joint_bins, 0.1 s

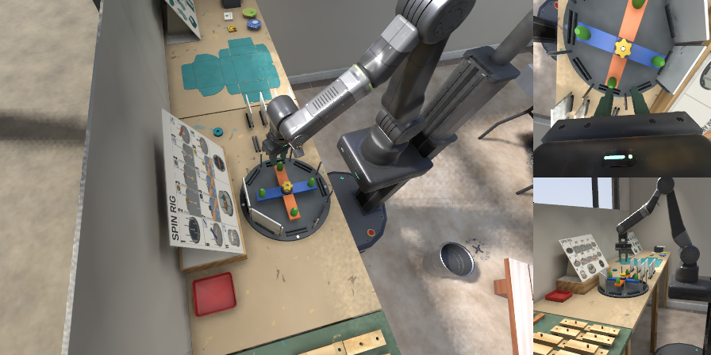R joints -5 28 97 0 54 -104, 492 -24 181, 0 1 -100, 94 33 1, 32. Torso joints 522. Base. Camera 692 405 917, -17 -45 -88, -95 31 2

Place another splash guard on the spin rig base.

138 125 134 127 125 127 75 128 128 128 128
